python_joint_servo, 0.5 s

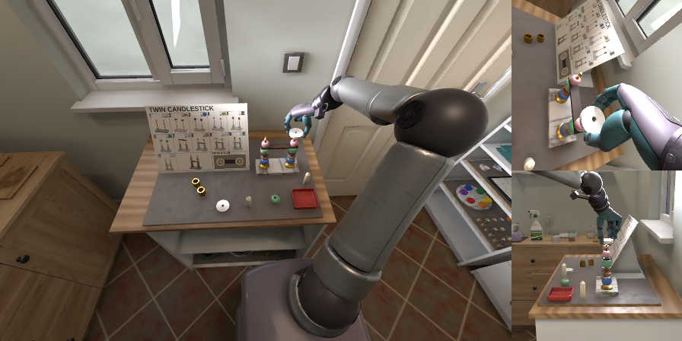R joints 38 37 31 80 19 54 -77, 609 -55 235, 0 0 -100, 60 80 0, 46, tips 15 15 124, 24 76 125, 6 75 125, -10 43 56, -22 42 50. Torso joints 704. Base. Head -4 52. Camera 18 147 753, 62 -4 -78, -7 -100 0
arm.servo_j([0.662, 0.644, 0.550, 1.392, 0.338, 0.942, -1.347])
arm.gripper.move(0.046)
arm.move_thumb(0.015, 0.015, 0.124)
arm.move_index(0.024, 0.076, 0.125)
arm.move_middle(0.006, 0.075, 0.125)
arm.move_ring(-0.010, 0.043, 0.056)
arm.move_little(-0.022, 0.042, 0.050)
torso.move(0.704)
base.move(0.000, 0.000, 0.000)
head.move(-0.071, 0.901)

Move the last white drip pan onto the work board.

arm.servo_j([0.576, 0.535, 0.641, 1.575, 0.359, 0.873, -1.352])
arm.gripper.move(0.031)
arm.move_thumb(0.017, 0.044, 0.117)
arm.move_index(0.022, 0.060, 0.122)
arm.move_middle(0.006, 0.060, 0.121)
